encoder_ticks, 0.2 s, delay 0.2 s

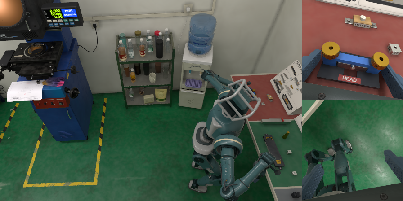R joints 13 94 25 135 -58 113 -116, 242 -332 212, 0 1 -100, -21 -98 -1, 110. L joints 94 133 -122 125 -137 10 30, 306 530 18, 86 13 -50, 15 -99 0, 110. Torso joints 337. Base. Camera -226 -1044 1654, -18 61 -77, 97 24 -3
2195,3114,2331,3585,1383,3328,733,110,3122,3563,663,3471,484,2164,2388,110,337,0,0,2048

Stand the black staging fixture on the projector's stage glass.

2195,3114,2331,3585,1383,3328,733,110,3125,3562,660,3470,483,2165,2388,80,337,0,0,2048
